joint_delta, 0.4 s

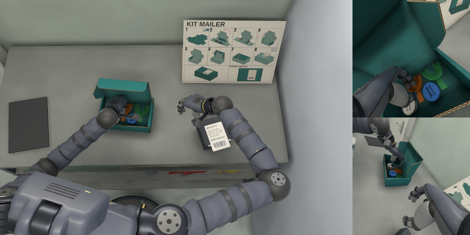R joints 76 66 -89 99 107 -48 -25, 510 -254 140, -14 11 -98, 63 77 0, 45, tips 15 17 125, 24 77 125, 7 77 125, -10 40 66, -21 39 59. L joints 28 9 -45 99 -2 -88 48, 537 30 46, 0 0 -100, -100 -5 0, 14, tips 15 -35 124, 24 -64 125, 6 -65 125, -10 -43 56, -22 -42 51. Torso joints 774. Base. Camera 40 -238 1314, 36 2 -93, 9 -100 1

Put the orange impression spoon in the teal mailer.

R502501500503498499504501t500500500i500500500m500501500l500500500 L574586502606649433481501t500503500i500502500m500503500r500502505l500502508 T499 B500500500
